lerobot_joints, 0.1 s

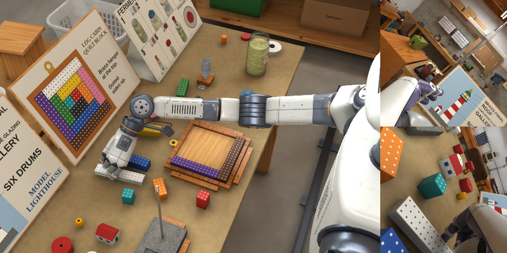R joints 56 11 -42 51 78 -66 -92, 705 -40 23, 41 13 -90, -19 98 6, 12, tips 15 28 124, 15 67 125, 7 43 71, -10 40 62, -21 39 56. L joints -5 19 51 124 80 -63 49, 454 421 257, 65 -76 -6, -76 -65 -3, 96, tips 15 12 123, 21 -106 124, 4 -106 125, -13 -107 122, -28 -104 102. Torso joints 660. Base. Camera 197 569 1043, 27 -62 -74, -92 -39 0
{"right_j1.pos": 56.5, "right_j2.pos": 11.5, "right_j3.pos": -42.2, "right_j4.pos": 51.3, "right_j5.pos": 77.8, "right_j6.pos": -65.8, "right_j7.pos": -92.3, "right_grip.pos": 13, "right_thumb_x.pos": 15.3, "right_thumb_y.pos": 27.8, "right_thumb_z.pos": 123.9, "right_index_x.pos": 14.8, "right_index_y.pos": 67.0, "right_index_z.pos": 124.9, "right_middle_x.pos": 6.5, "right_middle_y.pos": 43.5, "right_middle_z.pos": 70.5, "right_ring_x.pos": -9.7, "right_ring_y.pos": 39.9, "right_ring_z.pos": 62.4, "right_little_x.pos": -20.9, "right_little_y.pos": 39.0, "right_little_z.pos": 56.4, "left_j1.pos": -4.9, "left_j2.pos": 19.0, "left_j3.pos": 51.2, "left_j4.pos": 123.6, "left_j5.pos": 80.0, "left_j6.pos": -63.0, "left_j7.pos": 48.7, "left_grip.pos": 100, "left_thumb_x.pos": 15.0, "left_thumb_y.pos": 12.0, "left_thumb_z.pos": 123.1, "left_index_x.pos": 21.1, "left_index_y.pos": -105.6, "left_index_z.pos": 124.2, "left_middle_x.pos": 4.0, "left_middle_y.pos": -106.2, "left_middle_z.pos": 125.3, "left_ring_x.pos": -12.6, "left_ring_y.pos": -106.9, "left_ring_z.pos": 121.5, "left_little_x.pos": -28.1, "left_little_y.pos": -104.4, "left_little_z.pos": 102.2, "t1.pos": 659.7, "forward.pos": 0.0, "left.pos": 0.0, "turn_left.pos": 0.0}

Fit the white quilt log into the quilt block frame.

{"right_j1.pos": 56.2, "right_j2.pos": 14.3, "right_j3.pos": -42.1, "right_j4.pos": 58.3, "right_j5.pos": 76.0, "right_j6.pos": -66.7, "right_j7.pos": -83.9, "right_grip.pos": 0, "right_thumb_x.pos": 16.2, "right_thumb_y.pos": 40.4, "right_thumb_z.pos": 120.4, "right_index_x.pos": 17.1, "right_index_y.pos": 54.0, "right_index_z.pos": 121.9, "right_middle_x.pos": 6.6, "right_middle_y.pos": 43.5, "right_middle_z.pos": 67.5, "right_ring_x.pos": -9.7, "right_ring_y.pos": 39.9, "right_ring_z.pos": 59.7, "right_little_x.pos": -19.9, "right_little_y.pos": 39.5, "right_little_z.pos": 54.7, "left_j1.pos": -4.9, "left_j2.pos": 19.0, "left_j3.pos": 51.2, "left_j4.pos": 123.7, "left_j5.pos": 80.0, "left_j6.pos": -63.0, "left_j7.pos": 48.7, "left_grip.pos": 100, "left_thumb_x.pos": 15.0, "left_thumb_y.pos": 12.0, "left_thumb_z.pos": 123.1, "left_index_x.pos": 21.1, "left_index_y.pos": -105.6, "left_index_z.pos": 124.2, "left_middle_x.pos": 4.0, "left_middle_y.pos": -106.2, "left_middle_z.pos": 125.3, "left_ring_x.pos": -12.6, "left_ring_y.pos": -106.9, "left_ring_z.pos": 121.5, "left_little_x.pos": -28.1, "left_little_y.pos": -104.4, "left_little_z.pos": 102.2, "t1.pos": 659.7, "forward.pos": 0.0, "left.pos": 0.0, "turn_left.pos": 0.0}
